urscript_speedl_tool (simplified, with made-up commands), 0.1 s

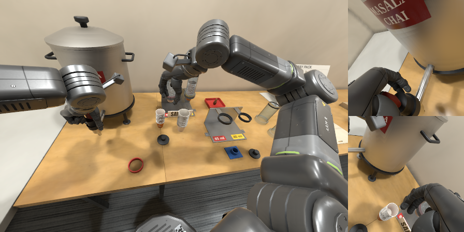R 9 254 357, 0 100 0, -65 0 76, 41, tips 15 19 124, 24 75 125, 6 75 126, -10 40 66, -21 39 60. L -263 342 284, 0 100 0, 87 0 -48, 48, tips 15 -15 125, 24 -78 125, 7 -79 125, -10 -40 66, -21 -39 59. Head -32 36. Camera 498, 6 70 71, 100 -9 0

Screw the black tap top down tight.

right: speedl(in_tool([0.000, 0.000, 0.000, 0.00, 0.00, 0.00]), a=5)
right: rq_move(145)
right: set_thumb([0.000, 0.000, 0.000])
right: set_index([0.000, 0.000, 0.000])
right: set_middle([0.000, 0.000, 0.000])
right: set_ring([0.000, 0.000, 0.000])
right: set_little([0.000, 0.000, 0.000])
left: speedl(in_tool([-0.002, 0.005, -0.002, -0.01, -0.02, -1.52]), a=5)
left: rq_move(125)
left: set_thumb([0.000, 0.000, 0.000])
left: set_index([0.000, 0.000, 0.000])
left: set_middle([0.000, 0.000, 0.000])
left: set_ring([0.000, 0.000, 0.000])
left: set_little([0.000, 0.000, 0.000])
set_head([0.00, 0.00])
